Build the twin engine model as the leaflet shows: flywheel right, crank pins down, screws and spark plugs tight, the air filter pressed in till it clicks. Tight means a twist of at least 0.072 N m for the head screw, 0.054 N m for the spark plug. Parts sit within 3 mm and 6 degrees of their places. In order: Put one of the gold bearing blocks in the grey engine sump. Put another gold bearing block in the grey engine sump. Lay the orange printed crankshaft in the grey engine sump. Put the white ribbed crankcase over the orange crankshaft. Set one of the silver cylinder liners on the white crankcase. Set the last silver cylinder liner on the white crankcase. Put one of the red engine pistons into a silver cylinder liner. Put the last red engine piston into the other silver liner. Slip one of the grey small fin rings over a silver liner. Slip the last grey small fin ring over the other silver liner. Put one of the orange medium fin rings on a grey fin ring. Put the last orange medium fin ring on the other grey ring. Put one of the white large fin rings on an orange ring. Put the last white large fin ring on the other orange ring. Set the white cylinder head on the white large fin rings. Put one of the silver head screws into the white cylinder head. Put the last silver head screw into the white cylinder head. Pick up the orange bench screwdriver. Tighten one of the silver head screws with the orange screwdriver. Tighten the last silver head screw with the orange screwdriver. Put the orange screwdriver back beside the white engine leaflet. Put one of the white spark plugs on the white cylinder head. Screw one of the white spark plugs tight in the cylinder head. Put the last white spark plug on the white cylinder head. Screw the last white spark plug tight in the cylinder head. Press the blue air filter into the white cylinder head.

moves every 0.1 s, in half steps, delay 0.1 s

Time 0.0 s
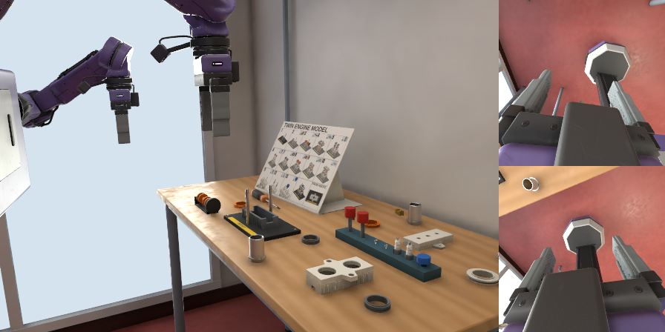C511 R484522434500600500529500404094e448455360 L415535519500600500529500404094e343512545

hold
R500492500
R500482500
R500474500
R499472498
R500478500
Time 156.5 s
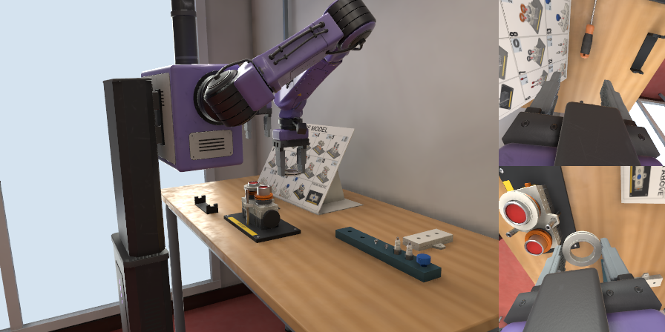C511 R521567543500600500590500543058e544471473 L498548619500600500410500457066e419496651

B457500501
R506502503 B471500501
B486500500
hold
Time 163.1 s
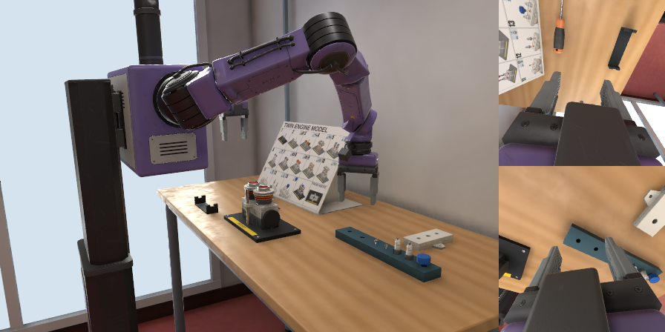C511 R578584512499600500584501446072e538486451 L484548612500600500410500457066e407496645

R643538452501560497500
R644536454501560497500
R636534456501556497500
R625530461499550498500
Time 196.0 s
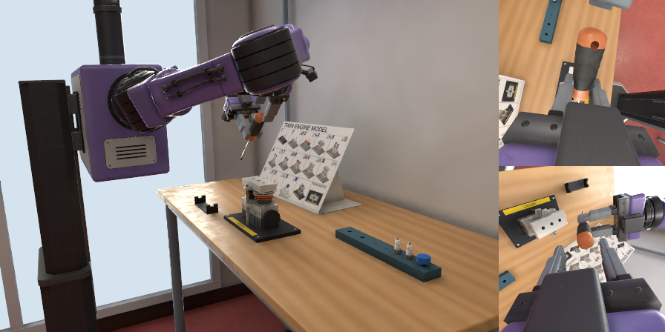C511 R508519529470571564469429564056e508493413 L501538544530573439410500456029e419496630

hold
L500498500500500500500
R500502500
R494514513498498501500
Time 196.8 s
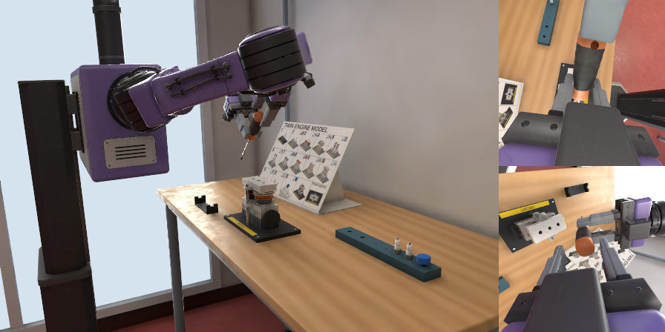C511 R505526536468571562469430564056e511492418 L501537544530573438410500457029e419496630

R480544537
R487526521 L499500498
hold
R498502504
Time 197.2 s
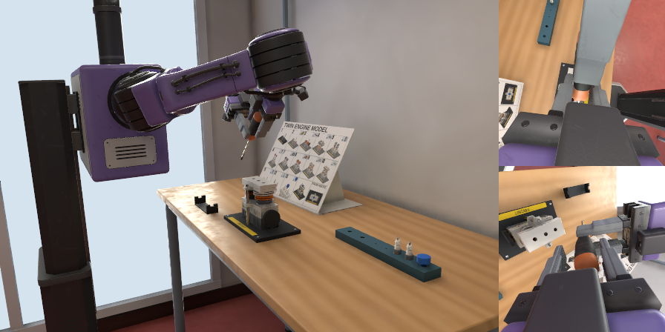C511 R502531540468571563469430564056e513492422 L501538544530573438410500457029e419496630

hold
hold
R500500500
R500500500500500500460
R500500500500500500460
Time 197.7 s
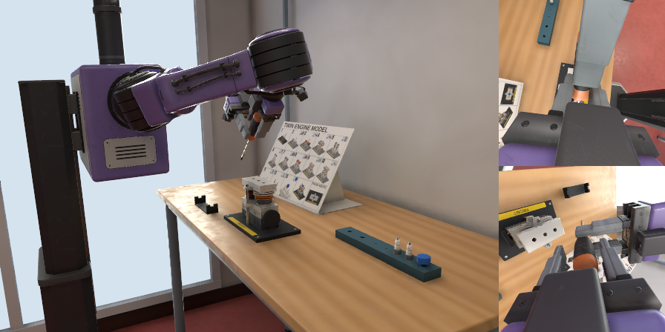C511 R502531541468571563469430564042e513492422 L501538544530573438410500457029e419496630

R500500500500500500460
hold
hold
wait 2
L500498500500500500540
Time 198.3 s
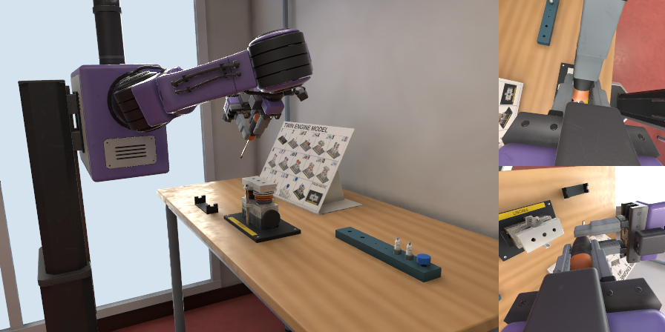C511 R502531541468571563470429564029e513493422 L501538544529573438410500457029e419496630

L500498500500500500540
L498498501500500500540
L498500501500500500529
hold
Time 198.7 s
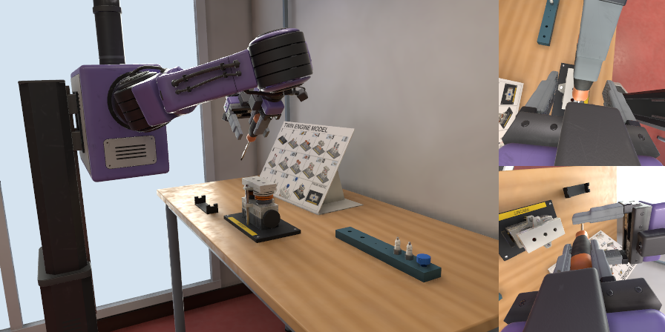C511 R502532541468571562469430564029e513492423 L501537544530573438410500457094e419496630

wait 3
L497494506
L491480517
L482462538
L470446564
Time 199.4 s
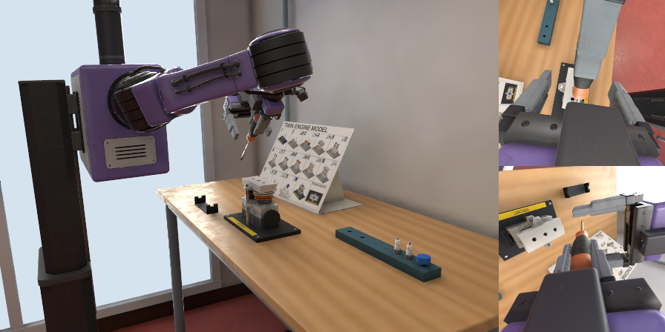C511 R502531541468571563469430564029e513492423 L500535546530573438410500457094e416495631

R501498502496506498500 L464466578
R507496505488520495500 L468520576e431532521
R514492513474542492500 L474580568497500499500
R524490518459566489500e490408554 L481618559
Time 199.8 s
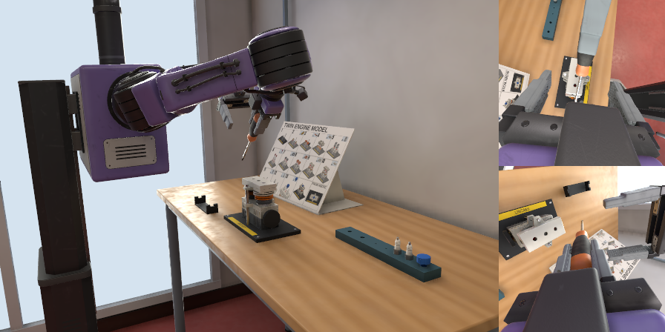C511 R503531541473574562473433569029e513489424 L495533557530573438410500457094e405499635

R531486522448584490500e480378585 L482626554497500499500
R531482522441596494500e465364612 L483618547
R529478518438600501500e451366632 L485598538497500499500
R525476516437602511500e442386644 L489572529
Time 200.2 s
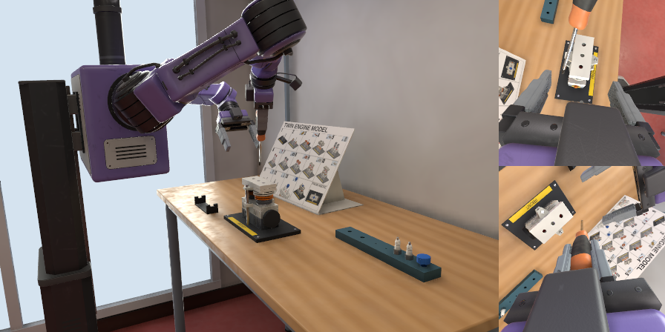C511 R508529544501591542509458590029e509468441 L492553566530571437410500457094e399507636

R521482516442598519500e443418641 L494546517
R514498517451590523500e454454628 L499524510
R510514513464572521500
R505530509477546516500 L500502500
